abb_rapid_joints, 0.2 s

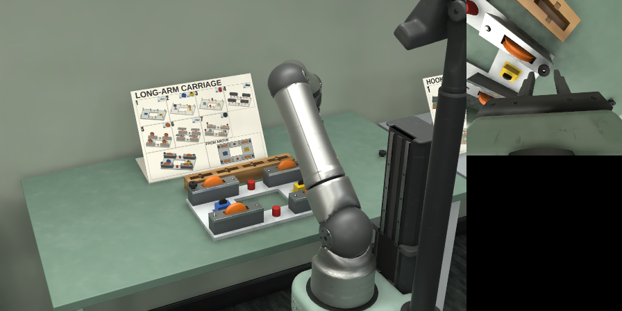R joints 86 44 -41 83 30 64 95, -179 -551 97, 0 0 -100, -74 -68 1, 39. Torso joints 466. Base. Camera 704 950 959, -35 -82 -45, -92 40 -3
MoveAbsJ [86.2,44.2,-40.6,82.9,30.2,63.8,95.3], vmax, fine, tool0;
g_MoveTo 38.7;
Set_torso [465.7];
Set_base [0.0,0.0,0.0];

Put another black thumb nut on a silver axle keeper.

MoveAbsJ [89.3,42.3,-39.9,83.4,28.3,64.5,86.8], vmax, fine, tool0;
Set_base [0.1,0.0,0.0];
